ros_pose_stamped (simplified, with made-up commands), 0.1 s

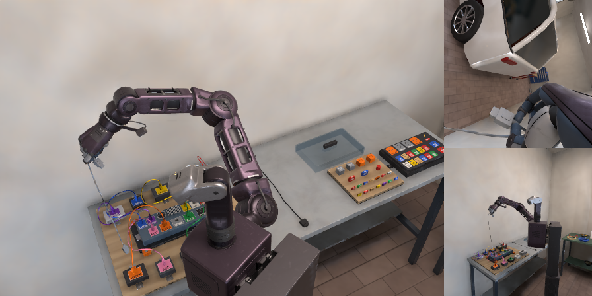R 488 44 557, 48 14 -87, -15 99 7, 0, tips 14 31 91, 16 44 92, 6 38 52, -9 36 47, -18 35 43. Base. Camera -372 423 1311, 52 -55 -65, -76 -65 -6
pose: {position: {x: 0.4877, y: 0.0439, z: 0.5565}, orientation: {x: -0.064, y: 0.964, z: 0.054, w: 0.254}}
gripper: {position: 0.0000}
thumb: {thumb_x: 0.0144, thumb_y: 0.0308, thumb_z: 0.0908}
index: {index_x: 0.0162, index_y: 0.0440, index_z: 0.0917}
middle: {middle_x: 0.0058, middle_y: 0.0377, middle_z: 0.0523}
ring: {ring_x: -0.0088, ring_y: 0.0356, ring_z: 0.0470}
little: {little_x: -0.0184, little_y: 0.0354, little_z: 0.0428}
base: {forward: 0.0000, left: 0.0000, turn_left: 0.000}

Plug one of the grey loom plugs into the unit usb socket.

pose: {position: {x: 0.5326, y: 0.0428, z: 0.5650}, orientation: {x: -0.018, y: 0.964, z: 0.041, w: 0.261}}
gripper: {position: 0.0002}
thumb: {thumb_x: 0.0162, thumb_y: 0.0430, thumb_z: 0.0843}
index: {index_x: 0.0182, index_y: 0.0336, index_z: 0.0849}
middle: {middle_x: 0.0058, middle_y: 0.0377, middle_z: 0.0522}
ring: {ring_x: -0.0085, ring_y: 0.0355, ring_z: 0.0472}
little: {little_x: -0.0181, little_y: 0.0354, little_z: 0.0427}
base: {forward: -0.0001, left: -0.0001, turn_left: 0.000}
